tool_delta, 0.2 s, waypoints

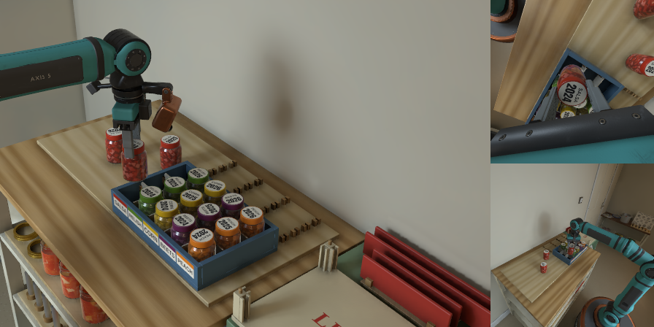R -232 748 1271, 0 100 0, 11 0 99, 49. Camera 946, 2 53 85, 100 -3 0

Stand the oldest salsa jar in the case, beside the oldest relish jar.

R500499537500500500490
